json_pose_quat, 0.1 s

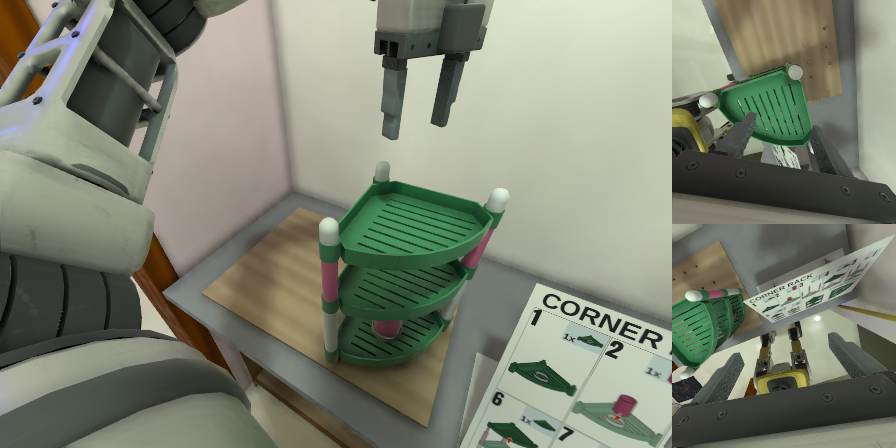R 389 -106 507, 0 0 -100, 0 -100 0, 110. L 431 199 433, 1 -1 -100, 94 -33 1, 70. Base. Head 40 39. Camera 105 55 551, 59 50 -63, 64 -76 0
{"right": {"position": [0.389, -0.106, 0.507], "rotation": [0.000, -1.000, 0.001, 0.000], "gripper": 0.110}, "left": {"position": [0.431, 0.199, 0.433], "rotation": [0.006, 0.817, 0.577, -0.001], "gripper": 0.070}, "base": [0.000, 0.000, 0.000], "head": [0.700, 0.688]}

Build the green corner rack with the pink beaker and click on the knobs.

{"done": true}
